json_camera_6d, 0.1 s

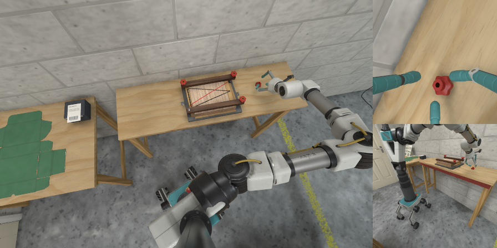R 471 -259 1075, -2 -35 94, 10 93 35, 48, tips 0 -30 200, 27 15 199, -26 15 199. Base. Head -34 69. Camera 1788, -1 -36 -93
{"arm": {"position": [0.471, -0.259, 1.075], "rotation": [0.995, -0.098, -0.016, 0.097, 0.931, 0.351], "gripper": 0.048, "thumb": [0.000, -0.030, 0.200], "index": [0.027, 0.015, 0.199], "middle": [-0.026, 0.015, 0.199]}, "base": [0.000, 0.000, 0.000], "head": [-0.599, 1.200]}

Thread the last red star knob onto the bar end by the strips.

{"arm": {"position": [0.468, -0.264, 1.078], "rotation": [0.990, -0.141, -0.003, 0.140, 0.978, 0.156], "gripper": 0.048, "thumb": [0.000, -0.030, 0.200], "index": [0.027, 0.015, 0.199], "middle": [-0.026, 0.015, 0.199]}, "base": [0.000, 0.000, -0.001], "head": [-0.599, 1.200]}
